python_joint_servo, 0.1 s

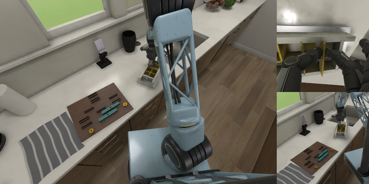R joints -20 34 -23 106 11 32 25, 752 -7 995, 18 -11 -98, 83 -51 22, 0, tips 0 -11 175, 30 94 176, 0 9 177, -30 94 176. Torso joints 537. Camera 11 196 1676, 55 -6 -83, -11 -99 0
arm.servo_j([-0.343, 0.590, -0.398, 1.851, 0.188, 0.560, 0.428])
arm.gripper.move(0.000)
arm.move_thumb(0.000, -0.011, 0.175)
arm.move_index(0.030, 0.094, 0.176)
arm.move_middle(0.000, 0.009, 0.177)
arm.move_ring(-0.030, 0.094, 0.176)
torso.move(0.537)

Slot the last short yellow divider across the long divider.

arm.servo_j([-0.342, 0.597, -0.394, 1.856, 0.191, 0.548, 0.428])
arm.move_thumb(0.000, 0.014, 0.160)
arm.move_middle(0.000, -0.029, 0.151)
arm.move_ring(-0.030, 0.094, 0.177)
